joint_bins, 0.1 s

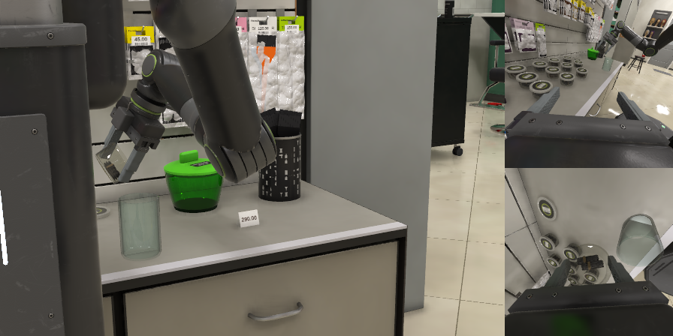R joints 20 26 94 49 -90 -95, 561 -272 162, 30 41 -86, -89 -19 -41, 72. L joints -18 45 89 -47 67 -99, 365 334 157, 44 -88 -16, -88 -46 11, 110. Torso joints 513. Camera -703 42 450, 88 -42 -23, -43 -90 -1

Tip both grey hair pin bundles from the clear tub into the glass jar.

120 131 135 139 133 142 155 128 128 128 128 128 128 255 128
